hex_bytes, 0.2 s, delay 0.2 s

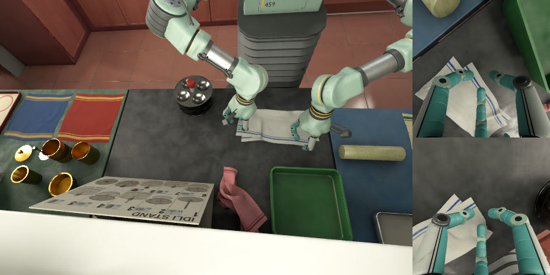R 37 708 412, -14 99 3, -31 -7 95, 30, tips 0 -23 146, 20 11 147, -20 11 147. L 262 707 318, -2 99 -13, -15 -14 -98, 33, tips 0 25 147, 22 -12 146, -21 -12 146. Base. Camera 751, -11 89 44, 99 12 0

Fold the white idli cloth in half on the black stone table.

7F57F885A7FB7FE7F3C9D8008008008008008008008008008047ED860800800800C35800800800800800800800800800800800800
